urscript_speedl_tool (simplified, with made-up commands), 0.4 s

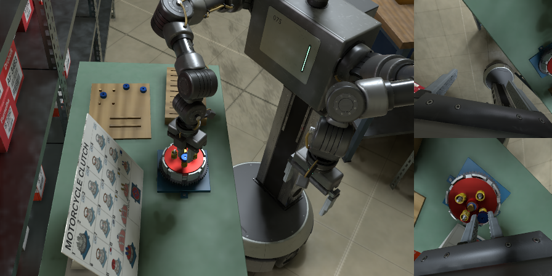R 31 1031 846, 1 100 0, 81 0 -59, 23. L 323 858 609, 0 100 0, -62 0 78, 110. Camera 1151, 7 74 67, 100 -9 0

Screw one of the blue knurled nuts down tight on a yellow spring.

right: speedl(in_tool([0.001, 0.002, 0.000, 0.00, 0.01, -1.08]), a=5)
right: rq_move(167)
left: speedl(in_tool([0.000, 0.000, 0.000, 0.00, 0.00, 0.00]), a=5)
left: rq_move(0)
